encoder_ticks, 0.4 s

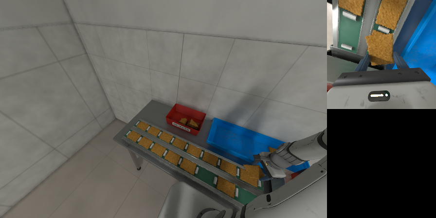R joints 25 27 128 1 25 39, 429 -169 125, 0 1 -100, 90 43 0, 69. Torso joints 597. Base. Head 29 44. Camera -4 190 792, 63 36 -69, 49 -87 0
2330,2353,3503,2057,2338,2489,69,597,0,0,2048,2383,2544

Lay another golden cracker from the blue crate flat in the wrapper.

2412,2292,3658,2050,2244,2608,67,597,0,0,2048,2383,2544
